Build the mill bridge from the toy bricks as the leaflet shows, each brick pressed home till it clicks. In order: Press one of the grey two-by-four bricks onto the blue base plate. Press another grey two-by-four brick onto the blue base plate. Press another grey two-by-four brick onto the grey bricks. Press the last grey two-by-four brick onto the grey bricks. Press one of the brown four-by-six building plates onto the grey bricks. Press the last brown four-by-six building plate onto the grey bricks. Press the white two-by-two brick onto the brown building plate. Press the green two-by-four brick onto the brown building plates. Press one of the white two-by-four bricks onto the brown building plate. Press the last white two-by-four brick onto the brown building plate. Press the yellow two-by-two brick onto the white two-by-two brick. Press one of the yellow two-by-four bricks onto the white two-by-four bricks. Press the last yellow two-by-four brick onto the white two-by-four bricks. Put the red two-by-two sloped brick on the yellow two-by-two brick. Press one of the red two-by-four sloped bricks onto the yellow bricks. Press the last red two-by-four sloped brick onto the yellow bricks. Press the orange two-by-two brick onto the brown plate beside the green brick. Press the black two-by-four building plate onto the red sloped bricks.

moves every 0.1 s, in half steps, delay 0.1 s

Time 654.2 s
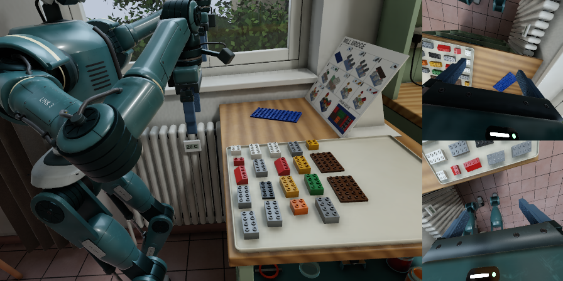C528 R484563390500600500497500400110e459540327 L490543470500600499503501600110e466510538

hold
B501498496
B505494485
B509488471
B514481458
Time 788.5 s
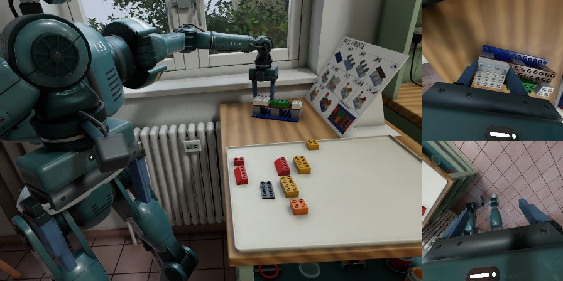C528 R462563310500600501446501416110e409540270 L547601521501600500588499453063e473534514

L500538500498500502500
L500536500493500505500
L500526500495500503500
L500514500500500502500
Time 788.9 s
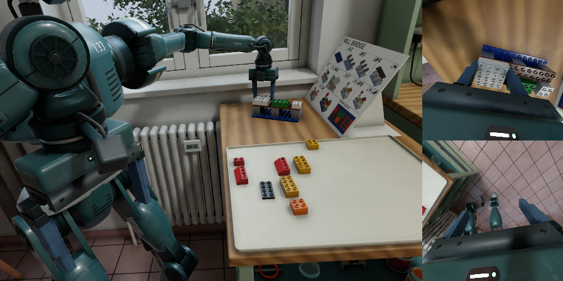C528 R461563310500600501446501416110e409540270 L547601521501600500588499453063e473534514

L500512500
hold
hold
L500506500
L500502500500500500510
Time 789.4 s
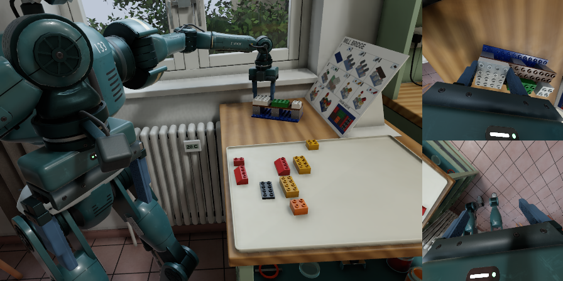C528 R462563311500600500446500416110e409540270 L547601521501600500588499453062e473534514

L500500500500500500509
hold
hold
L500498500
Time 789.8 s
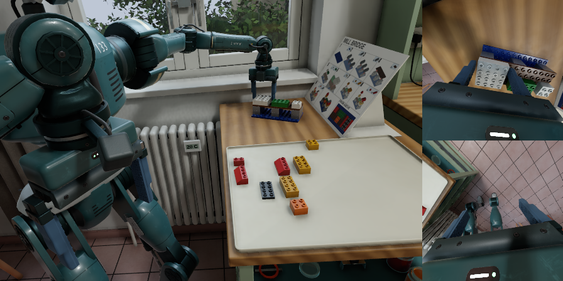C528 R462563311500600500446500416110e409540270 L547601521501600500588499453071e472534514

L500486500
L500472498
L505464483
L510464463500498502470
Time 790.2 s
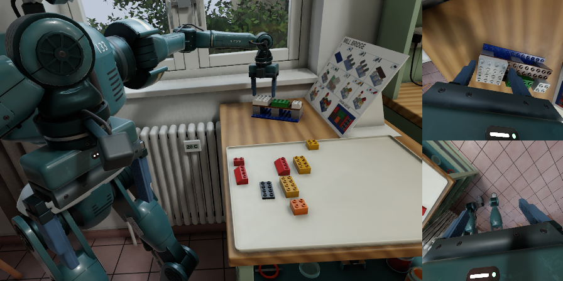C528 R462563311500600500446500416110e409540270 L547596520501600500588499453071e472533514

L519474434500492502500
L526486413500488500500e530502489
L530496404500484500500e537502486
L530500402500482500500e541498482
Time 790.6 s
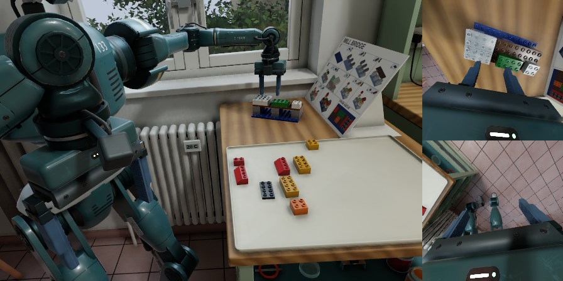C528 R462563311500600500446500416110e409540270 L551591504500600500591500459047e476533513

L530502402500482500500
L530502404500482500500
L528504403500482500500
L528504403500482500500
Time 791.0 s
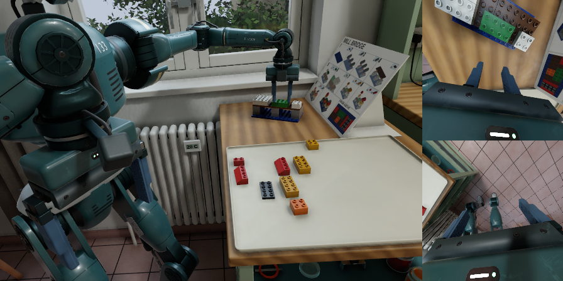C528 R462563311500600500446500416110e409540270 L558592483500600500596500472041e485532508

L530504404500482500500
L530504404498482500500
L528504403498482500500
L528506403500482500500
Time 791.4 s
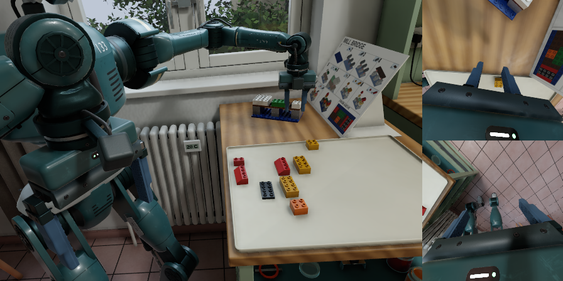C528 R462563311500600500446500416110e409540270 L564593461500600500599500486041e498530500

L530514404500482500500
L529522411500484498500e550496439
L521532435500490498500e538500452
L511538459e525506470
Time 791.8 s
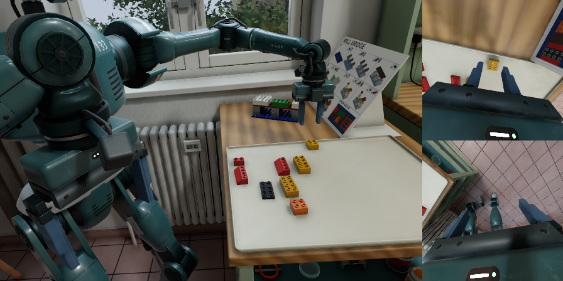C528 R462563311500600500446500416110e409539270 L570597440500600500600500499041e510530487

L505532483
L503520494
L500510500
hold
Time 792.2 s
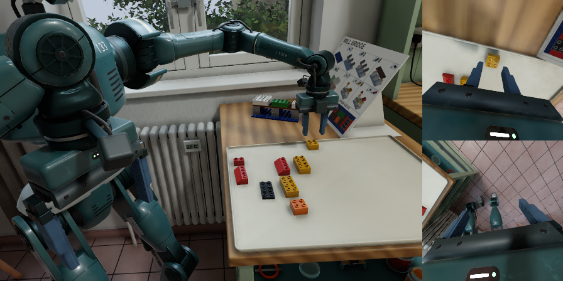C528 R462563311500600500446500416110e409540270 L571603437500600500600500499041e513531482

hold
hold
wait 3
L500516500
L502532498
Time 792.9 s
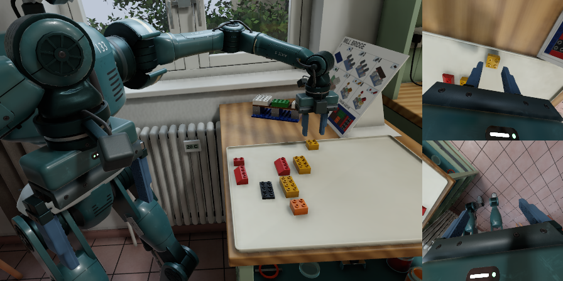C528 R462563311500600500446500416110e409540270 L571604437500600500600500499041e513531482

L502540498
L500538500
L500528500
L500516500
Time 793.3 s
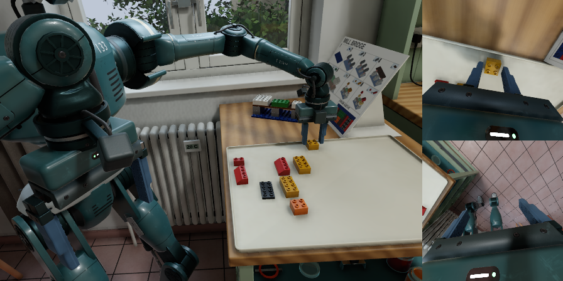C528 R462563311500600500446500416110e409540270 L571612437500600500600500499041e514534481

L500508500
hold
hold
L500500500500500500460
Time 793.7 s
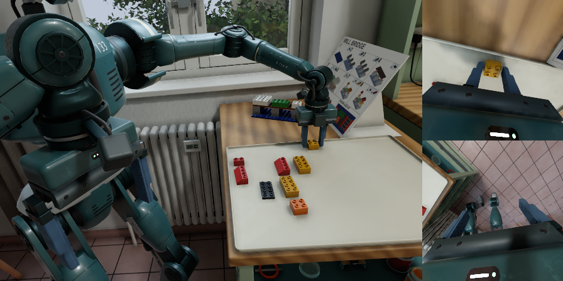C528 R462563311500600500446500416110e409540270 L571613437500600500600500499041e514534480

hold
hold
hold
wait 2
L500484500
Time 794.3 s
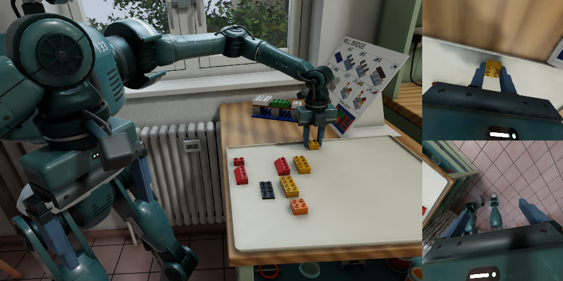C528 R462563311500600500446500416110e409540270 L571613437500600500600500499030e514534480

L500464502
L499442508
L499428518500504502500
L503428543500512502500
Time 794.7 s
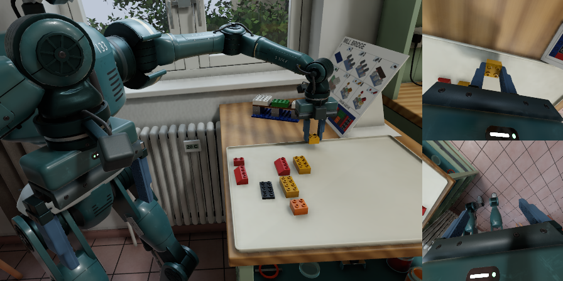C528 R462563311500600500446500416110e409540270 L571606437500600500600500499030e513532482

L503438567500520500500
L505450584500524500500
L505464594500524500500
L504472598500524500500
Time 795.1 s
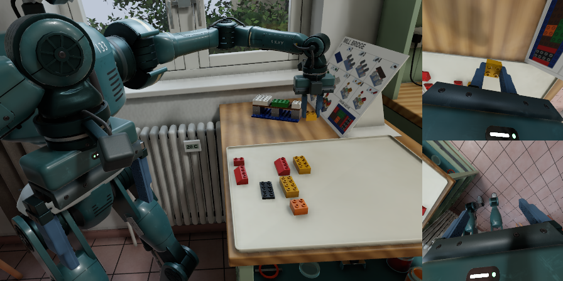C528 R462563311500600500446500416110e409540270 L572592451500600500599500486030e508529490

L506478600500524500500
L506480600500526500500
L506480600500526500500
L506486600502524500500
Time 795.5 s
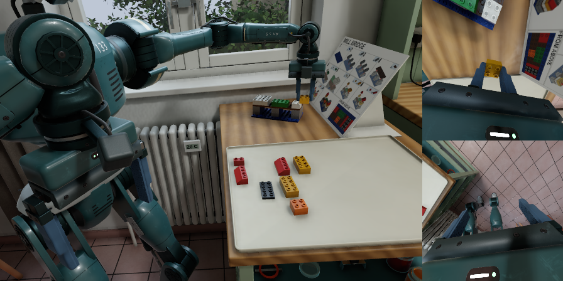C528 R462563311500600500446500416110e409540270 L573586476500600499594500465030e500529497

L504494598502520500500
L504508576502514500500
L502520549
L502522523500502498500
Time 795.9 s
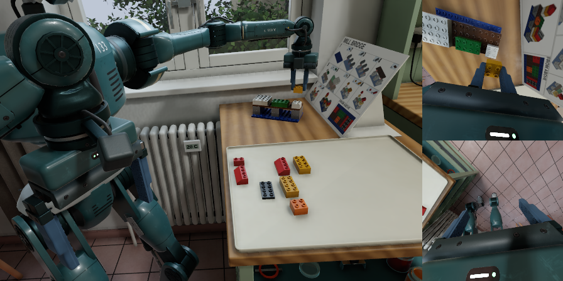C528 R462563311500600500446500416110e409540270 L574585493500600500589500454030e499530498

L501518506
L500512500
L500506500
L500504500
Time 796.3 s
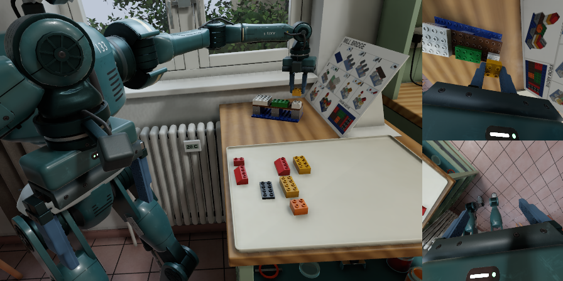C528 R462563311500600500446500416110e409540270 L575589496500600500588500453030e499530498

hold
hold
hold
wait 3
L500514500502502500500
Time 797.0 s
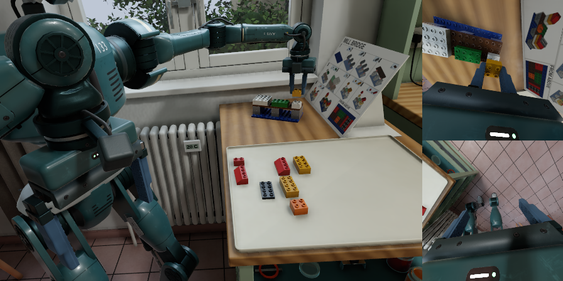C528 R462563311500600500446500416110e409540270 L575590496500600500588500453030e499530498

L500528498
L500528498
L500522500
L500516500
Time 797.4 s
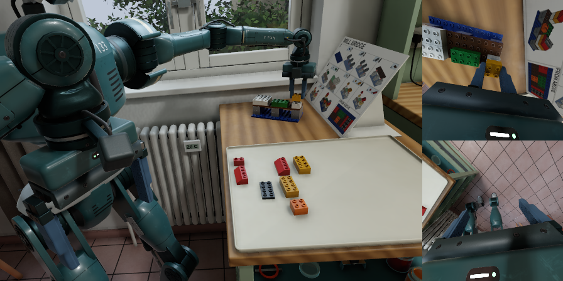C528 R462563311500600500446500416110e409540270 L574595496500600501588500452030e500531498

L500514500
L500518500
L500526500
L500528500502500500500
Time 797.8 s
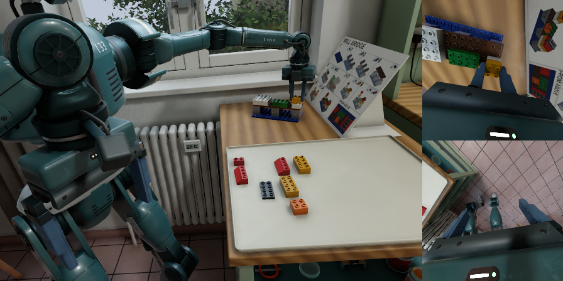C528 R462563311500600500446500416110e409540270 L575597496501600500588500452030e500531498

L500530500504500501500
L500530500502500502500
L500528500497500504500
L500522500
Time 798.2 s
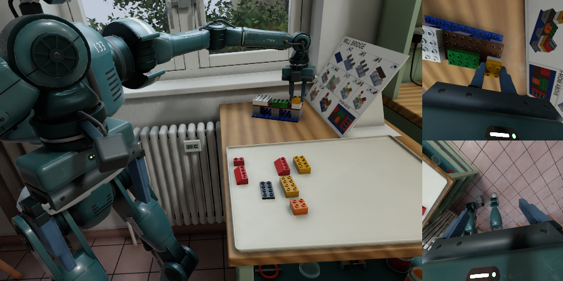C528 R462563311500600500446500416110e409540270 L575597496501600501588499453030e500532498

L500516500500500502500
L500514500
hold
hold
L500506500
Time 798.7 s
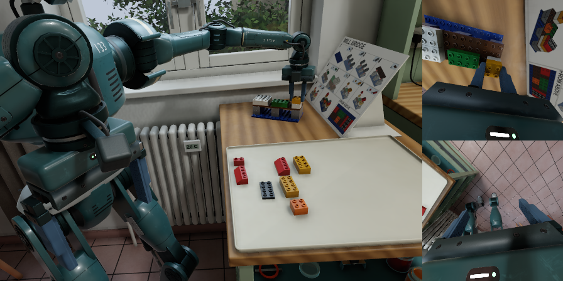C528 R462563311500600500446500416110e409540270 L575597496501600501588499453030e500532498

L500502500500500502510
L500500500500500502509
hold
hold
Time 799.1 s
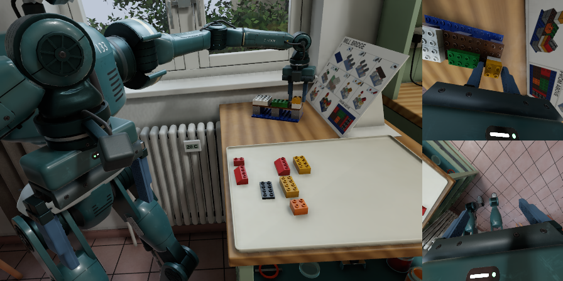C528 R462563311500600500446500416110e409540270 L575597496500600501588500453039e500532498

L500498500
L500486500
L499470496
L495462483500502500500
L493464466500506500534
